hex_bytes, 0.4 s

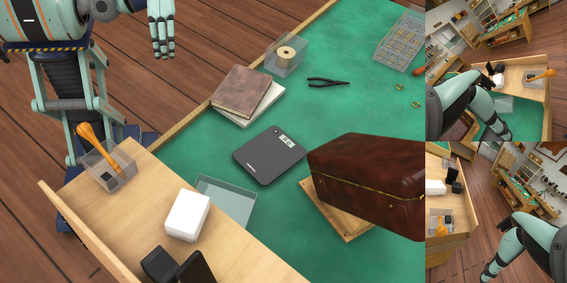R -507 589 632, 0 100 0, 6 0 -100, 96, tips 15 -12 123, 21 106 124, 4 106 125, -13 107 122. L -125 558 733, 0 100 0, -7 0 100, 96, tips 15 12 123, 21 -106 124, 4 -106 125, -13 -107 122. Camera 1895, 1 80 60, 100 -1 0

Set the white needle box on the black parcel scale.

800800800800800800000800800800800800800800800800800800800780467A0E862893517000800800800800800800800800800800800800
